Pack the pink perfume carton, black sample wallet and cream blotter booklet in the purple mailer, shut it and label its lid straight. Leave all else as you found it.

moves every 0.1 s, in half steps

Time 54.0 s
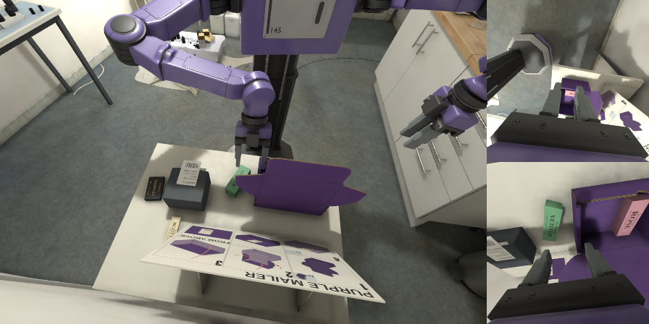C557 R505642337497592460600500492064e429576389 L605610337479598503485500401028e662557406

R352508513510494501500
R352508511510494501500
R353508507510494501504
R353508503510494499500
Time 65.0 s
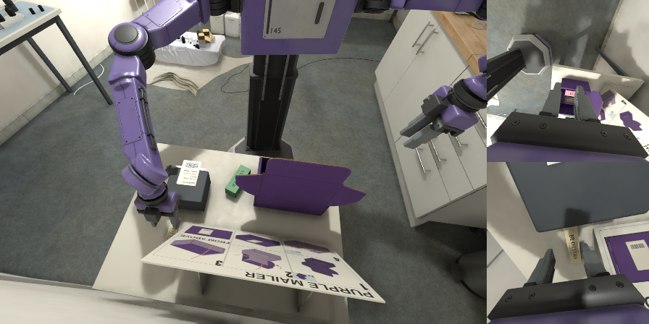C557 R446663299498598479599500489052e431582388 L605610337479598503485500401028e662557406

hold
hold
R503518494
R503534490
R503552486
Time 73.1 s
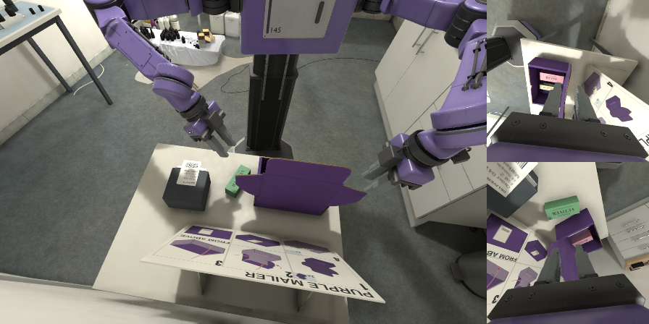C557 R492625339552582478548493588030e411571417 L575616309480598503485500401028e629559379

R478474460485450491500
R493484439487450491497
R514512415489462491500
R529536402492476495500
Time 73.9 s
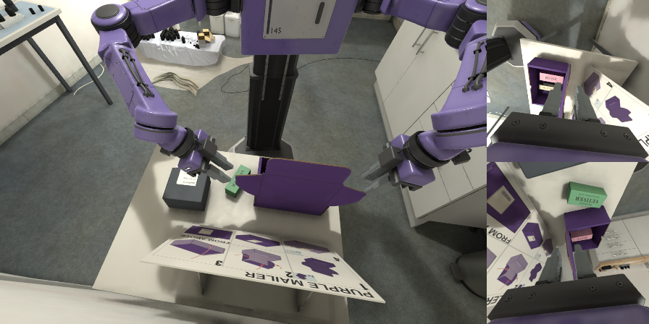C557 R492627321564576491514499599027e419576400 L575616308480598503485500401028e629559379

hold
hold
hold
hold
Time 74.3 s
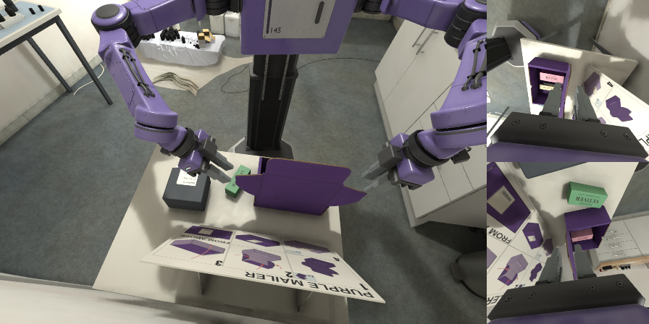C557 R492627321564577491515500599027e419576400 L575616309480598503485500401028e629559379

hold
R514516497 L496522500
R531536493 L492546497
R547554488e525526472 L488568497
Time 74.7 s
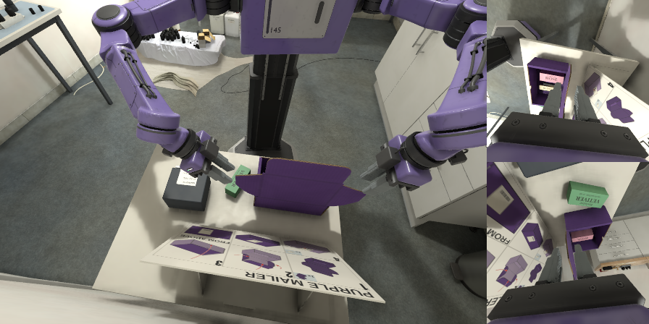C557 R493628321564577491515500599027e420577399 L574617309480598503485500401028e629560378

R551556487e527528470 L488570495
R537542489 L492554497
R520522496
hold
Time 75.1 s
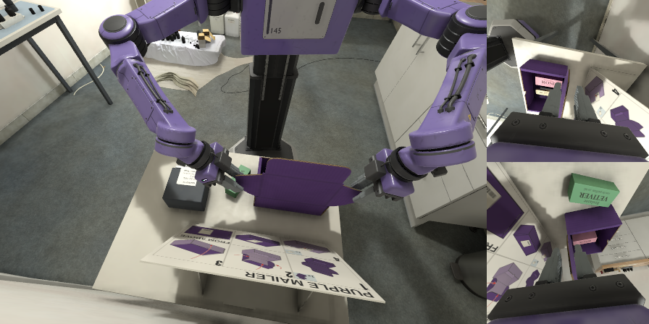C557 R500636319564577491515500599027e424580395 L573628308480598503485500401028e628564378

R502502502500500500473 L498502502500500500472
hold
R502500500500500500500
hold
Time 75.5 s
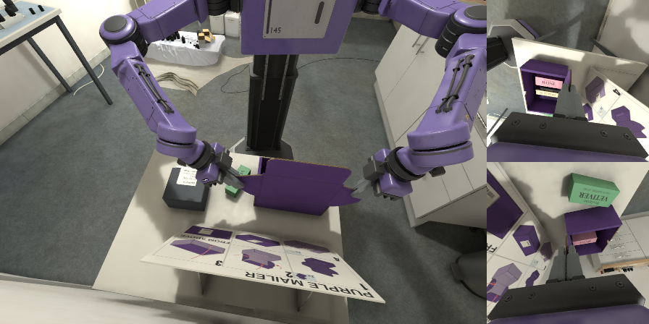C557 R501636319564577491515500599006e424581395 L573628308480598503485500401002e627564377

hold
hold
R502500504500510500500 L502500504498490500500
R503500508498520500500 L501500508498480500500
R505500516498534500500 L501500512498466500500
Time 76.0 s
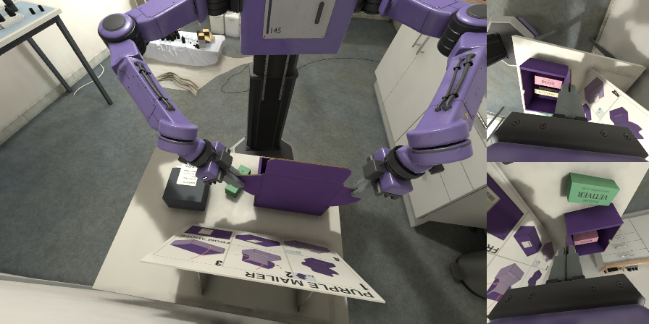C557 R501636320563577487521500598006e423580396 L573628309480598502491500400002e628564378

R506500521498544500500 L501500516498456500500
R508502523500550500500 L498500518500450502500
R510502523500552500500 L498500520500446502500e531486515
R514502523500552500500e482488526 L496500520500446502500
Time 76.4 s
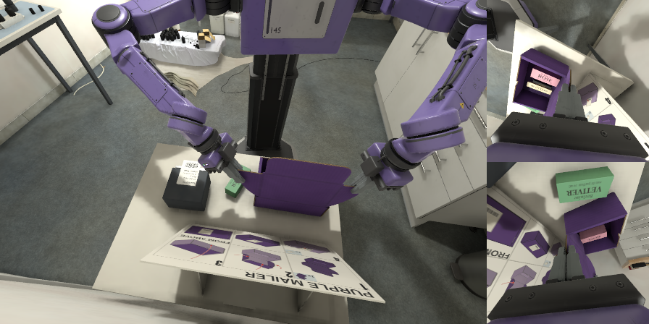C557 R502636323557577470546501589006e418577402 L573628312480598495517499402002e633561380

R516502524498552500500e486498523 L496500520500446502500
R518502522498552500500 L494500520500446500500
R520502522498552500500 L492500519500446500500
R520502520500554500500 L490500519500446500500
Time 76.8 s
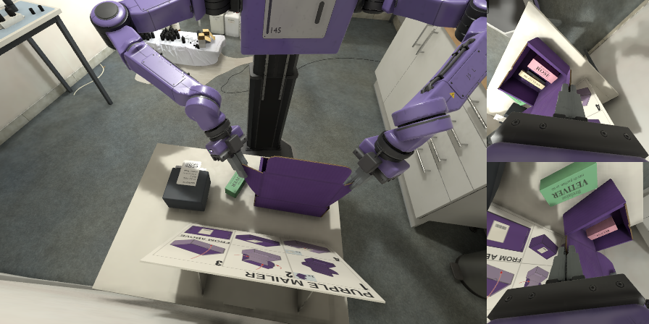C557 R504637327546576454569501572006e416577405 L572628315481598488545498411002e636558382

R522502518500554498500 L490500519500448502500
R523502514498554498500 L488500517500448502500
R523502512498554500500 L488500517500448502500
R525502512496554500500 L486502517498446502500
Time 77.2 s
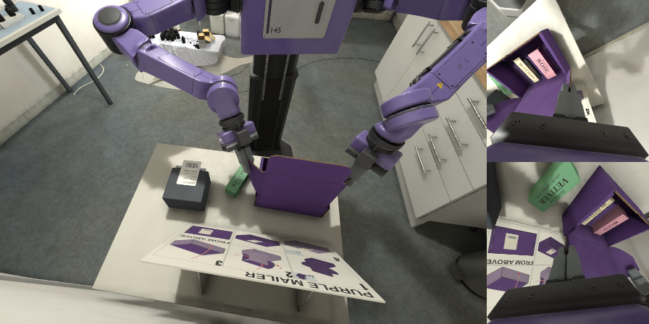C557 R507637329531576443587501549006e418579403 L570628317485597483569498427002e637553383

R525504510494554499500 L486502519496446504500e494474503
R525506510490554499500 L484504521494446503500e494476503
R525506510488554499500 L484504521491448505500
R527506511486552499500e557550451 L484506521489450505500
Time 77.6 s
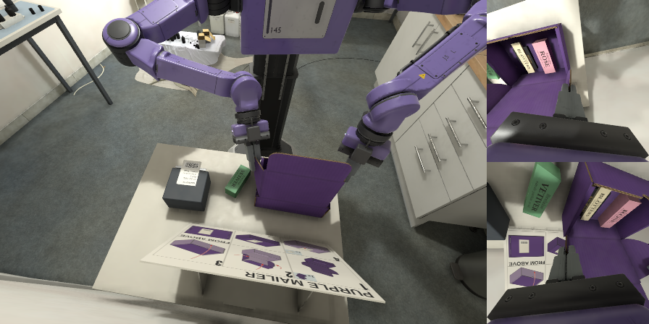C557 R511637331516573434597502525006e424583396 L568629320488596475585497448002e636549384

R527508511484550499500 L484508521487450507500
R525512510478548498500 L486510525483454510500
R523516510474544498500 L488512527479456512500
R521520514466538499500 L489516529471464511500e499478508
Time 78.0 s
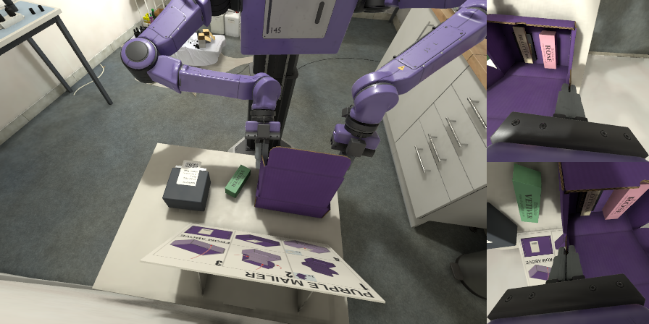C557 R515639333496564423600501496006e434591389 L566631324492592462597498475002e634544385

R517524516462530501500 L493522532465470513500
R512528517458520502500 L497526534461480512500
R509530517455512504500 L499528534459488512500
R507532515455508506500 L499530532457494510500
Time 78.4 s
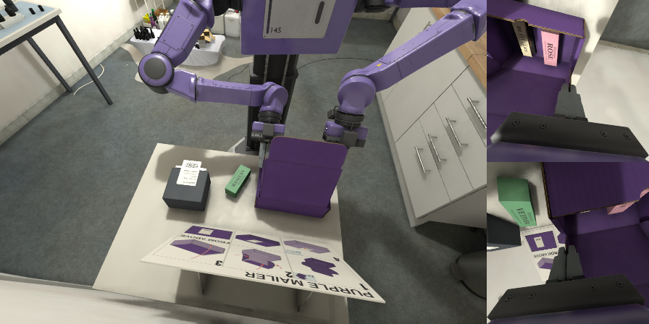C557 R517643336487546412599499485006e442601388 L566635329492581442599500486002e635544386

R505530514457504506500 L499528528459498508518
R503524510467502505500 L498520520469500507500
hold
hold
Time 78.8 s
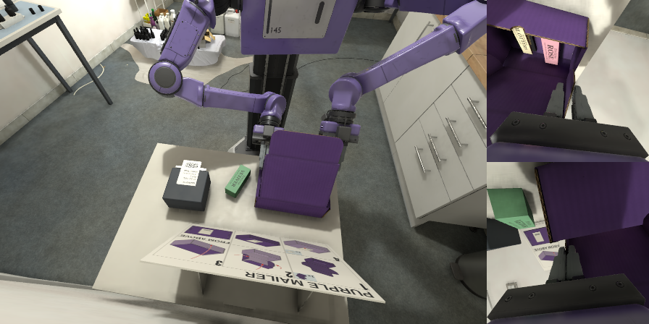C557 R518646337485530406599498484006e445606389 L565638332490571430599501486020e637549385

L502496504498500500500
L508470519500504496500
L517440534503510492505
L526426522503520484500
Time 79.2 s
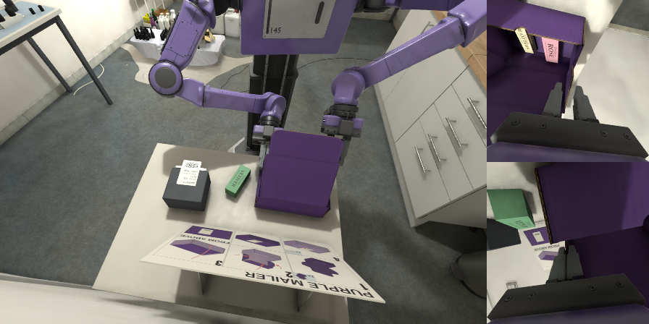C557 R518646337485529405599498484006e445607389 L567633335489571431599499483025e639547387

L534426499506530476503
L538432475507538472500
L539436463509542471503e523444552
L540436459509542469500e518448550
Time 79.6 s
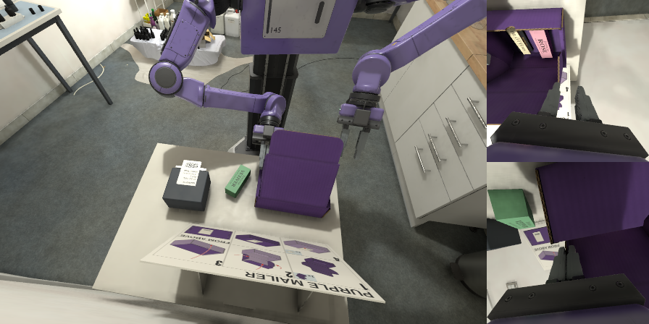C557 R518647337485529406599498484006e446607389 L573622332487575436592486464031e644537395

L540436459509542469504
L534438461507544470500
L526444462509544473505
L505454470510546477500
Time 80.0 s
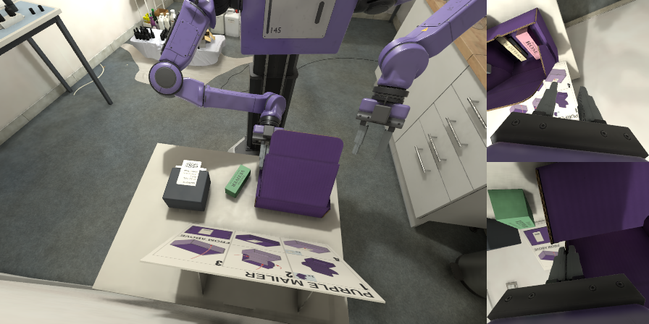C557 R518647337485529406599498484006e445607389 L578613326485580443578474443040e646530402

L482466478512548481505
L455478490513550489500
L436488498515550493506e487522469
L423494503516550495500e484530460
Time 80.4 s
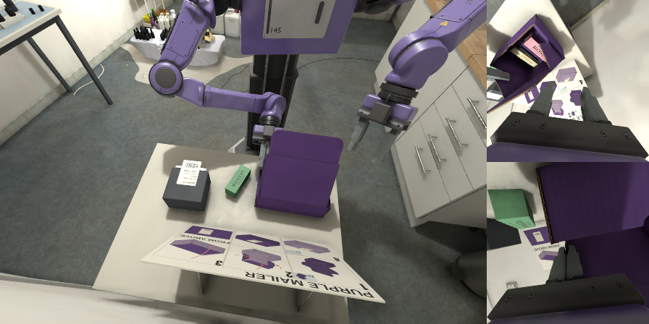C557 R518647337485529406599499484006e446607389 L573609324478585452562474426051e644530401

L419498507518552498505
L419498507518552498500
L419498507518552498505
L419498509518550500500
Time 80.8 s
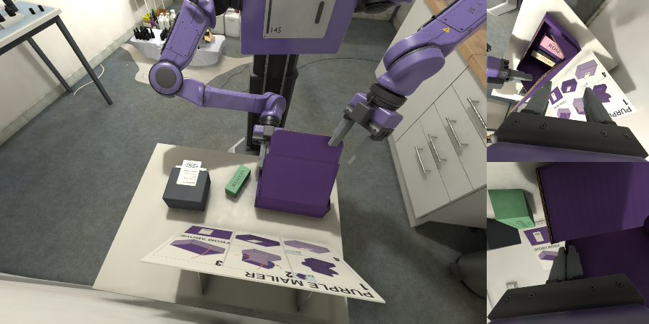C557 R518647337485529406599499484006e446607389 L559609325468590470535482408061e640535393

L419498509518550500506
L421498509518550500500
L423498509516550499505
L423498509516550497500e434542452
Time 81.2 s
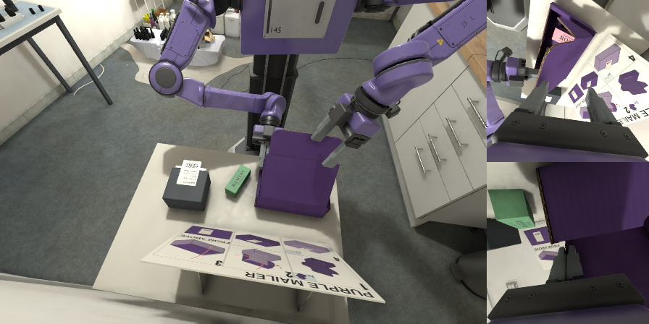C557 R518647337485529406599499484006e446607389 L546608327463592489509492401072e632540386

L425502509516548497500
L439518512514540499500
L454536518510530499500
L475550530506516501500
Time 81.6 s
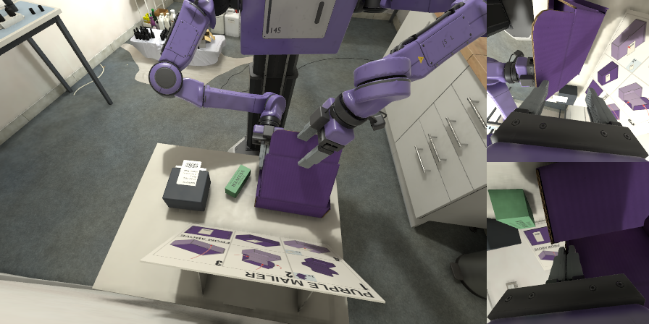C557 R518647337485529406599499484006e446607389 L537611329463593504487499401072e622546379

L490556541504508500503
L500564544
L504572541
L504578524506500499500
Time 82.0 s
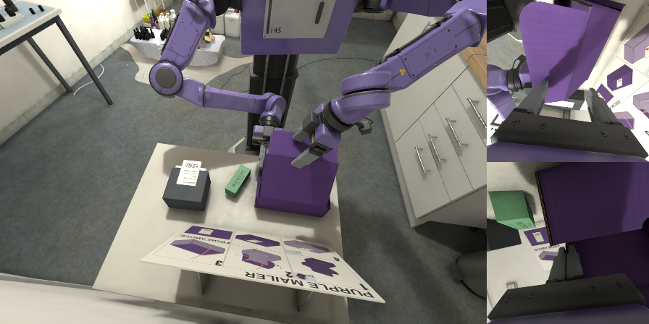C557 R518647337485529405599499484006e446607389 L537621335463593506485500401074e623549379

L503580510512500499500
L503578494518498498500e476558480
L503572484522498496500
L502562476520498496500
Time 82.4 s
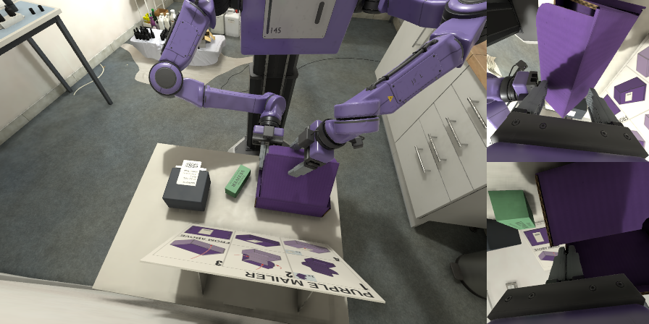C557 R518647337485529406599499484006e446607389 L537632334464592516485511402075e620556376

L503550472516500497500
L502534478510500499500
L503520486
hold
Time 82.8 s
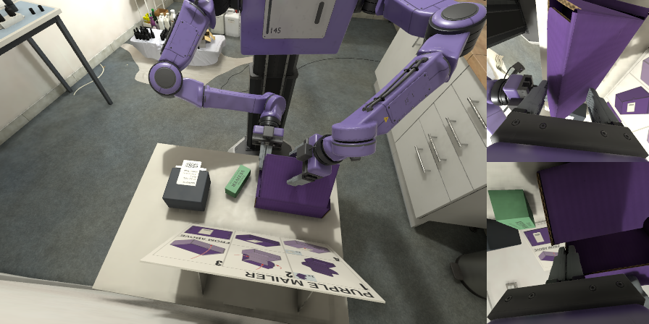C557 R518647337485530406599499484006e445607389 L537636331465591522485517403075e615562374

hold
L502504498498498498497
L502504498498498498509
L502504500
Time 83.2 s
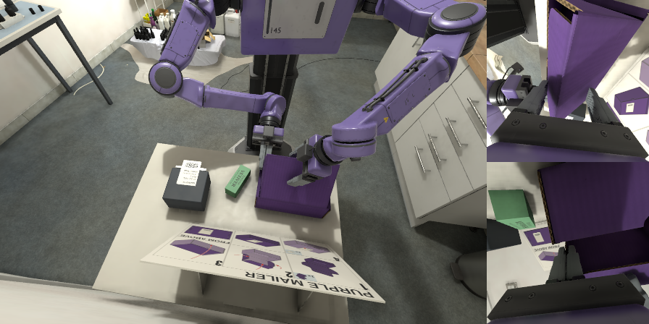C557 R518647337485530406599499484006e445607389 L537637331465591521485517403075e615562374

hold
L502502500500500500497
L502502500500500500509
hold
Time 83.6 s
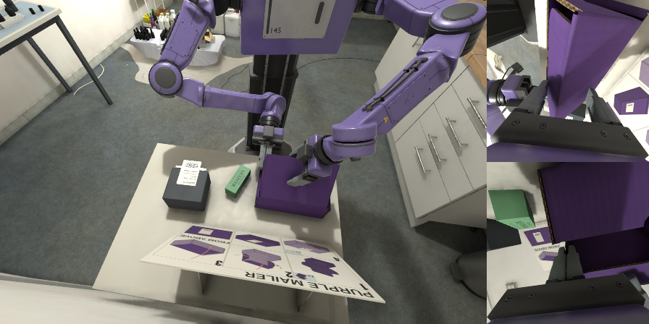C557 R518647337485530406599499484006e445607389 L537637331465591521485517403074e615562374

hold
hold
R500498500500500502514
hold
hold
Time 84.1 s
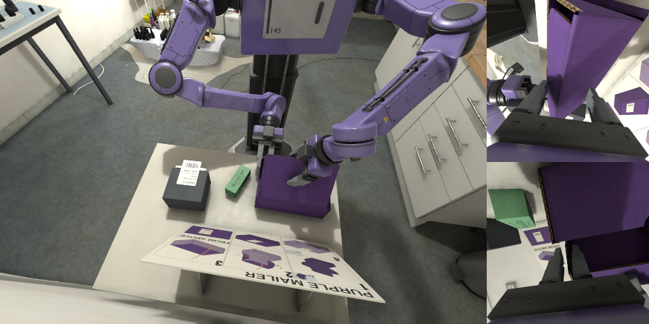C557 R518647337485530406599499484020e445607389 L537637331465591521485517403074e615562374

hold
R504496518
R509486553
R510476585500500502500
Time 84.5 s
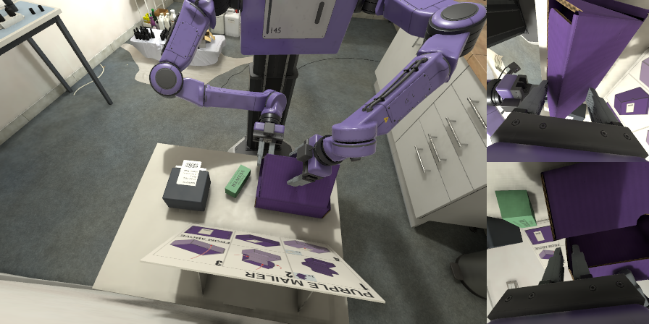C557 R518645341485530406599499484020e446608389 L537637331465591521485517403074e615562374

R503468603501500508500
R486472593502498518500
R464480567505496531500
R446490539508496541503 L502504500496500500500
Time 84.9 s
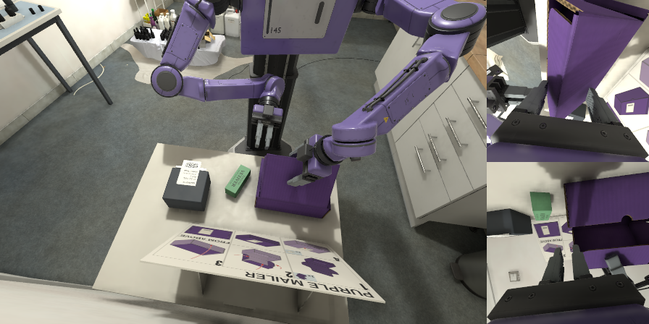C557 R516641355483530406598510486020e444613395 L537637331465591521485517403074e615562374

R436496522510496547500 L502508502490500501500
R432500514510494549500 L501512506484500503497
R431502512509494551500 L503516508478500504496
R431504508509494551500 L503518510472500503490
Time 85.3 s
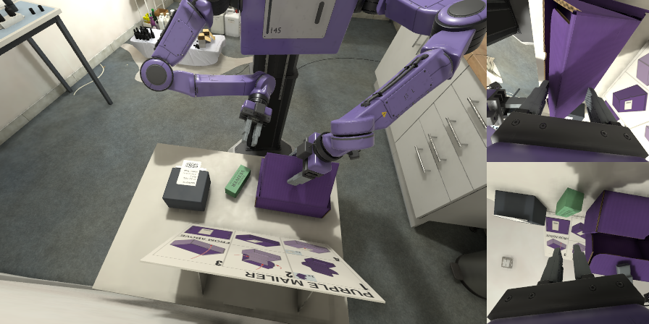C557 R505641358478529407593536490023e437608397 L537638332464592513485508401064e618561375

R433506504509494551500 L503520512470500503500
R438510500510496549503 L503522514467500505509
R440512497510496549500 L503524512469500505500
R440514495510496549500 L503528512469500505500e525484510
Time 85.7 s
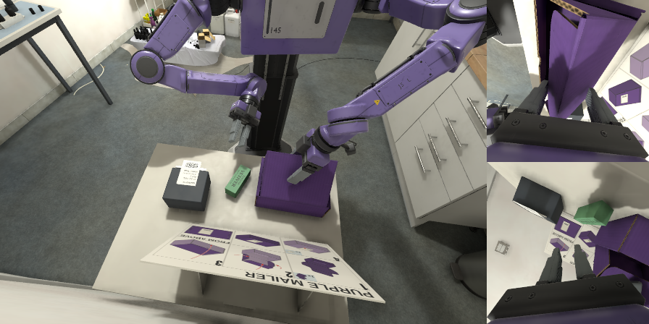C557 R495643358473528408580560495026e431603398 L538641334462592497485490402073e623557377

R440516495512494549500 L503530512471500505497e517486508
R440516495512494549503 L505532516476500504500e510488505
R442516495512494549500 L504534520482500502500e508490505
R442516493510496549500 L504530520490500501500e502494502
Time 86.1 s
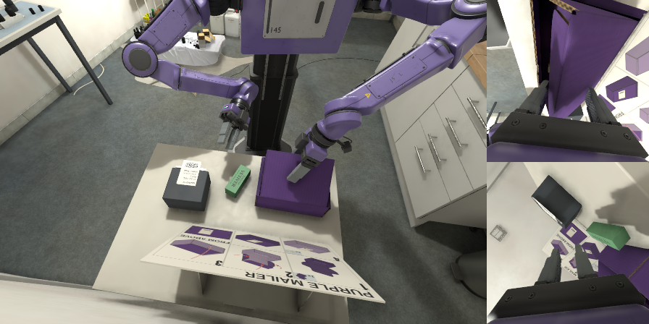C557 R486645357470525408561579502029e427597398 L538646336460590483486476404071e625555378

R442516493510496549500
R442514495510496549500 L503512510500500500500
R442514495512494549500e488464495
R442514495511494551504e493464491
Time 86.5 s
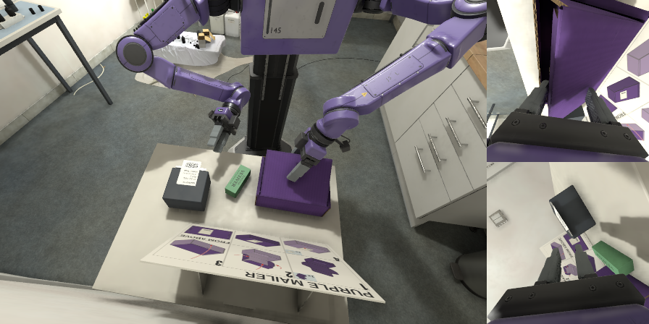C557 R477648356466521408537593508029e425593399 L538647337460590482486474404071e625554378

R442514493509494551500e497464486
R442516495510494549500e499470488
R442514495510494549500
R452512496508496541500
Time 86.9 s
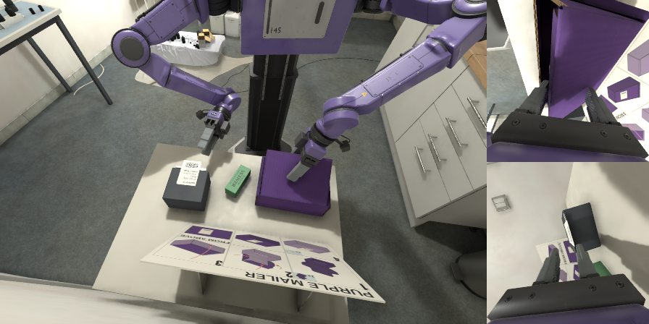C557 R469650355465517408514598513033e424587397 L538647337460590482486474404071e625554378

R468506497506498527500
hold
hold
hold
